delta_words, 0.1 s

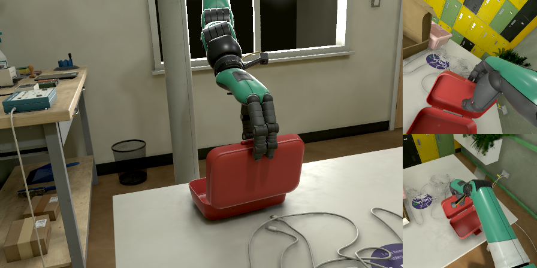R 95 255 693, 5 98 -21, 21 -21 -95, 58, tips 22 19 153, 30 97 155, 6 98 154. Camera 420, -2 30 95, 100 7 0

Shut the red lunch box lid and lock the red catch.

R left 9 down 2 away 25 ccw 1 open 1t500500500i500500500m500499500
